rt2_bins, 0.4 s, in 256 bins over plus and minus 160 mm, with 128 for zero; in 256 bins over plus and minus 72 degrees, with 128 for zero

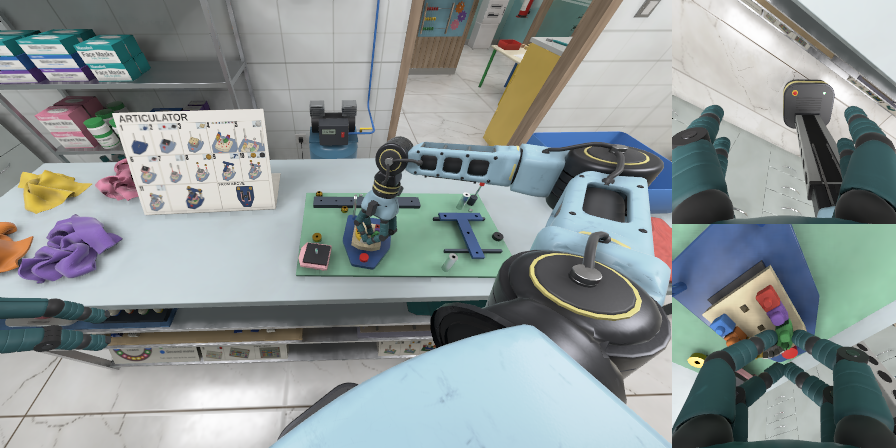R 381 -328 77, -11 23 -97, -96 -27 4, 12, tips 19 -14 131, 19 15 131, -19 6 128, -19 -6 128. L 350 216 275, 0 0 -100, 0 -100 0, 112, tips 19 66 131, 19 -66 131, -19 -66 131, -19 66 131. Base. Head -33 50. Camera 117 -43 574, 54 -35 -76, -55 -84 0

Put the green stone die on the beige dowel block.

0 128 128 125 128 128 128 255 128 128 128 128 128 128 128 128 128 128 128 128 128 128 128 128 128 128 0 128 128 128 128 128 128 128 128 128 128 128 128 128 128 128 128 128
